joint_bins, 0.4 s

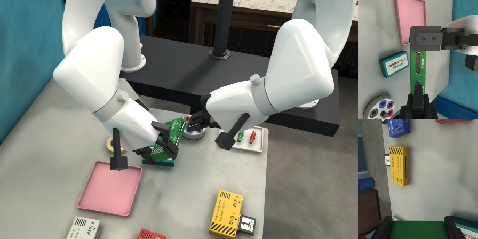R joints 2 20 22 106 41 48 -7, 573 -15 139, -1 63 -77, 2 -77 -63, 59. L joints 46 -3 -29 128 63 53 -22, 493 60 187, 5 -77 -63, 0 -64 77, 9. Camera 961 149 719, -64 -19 -75, -29 96 0

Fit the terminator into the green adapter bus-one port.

128 128 128 128 128 128 128 142 121 155 124 101 133 149 123 0
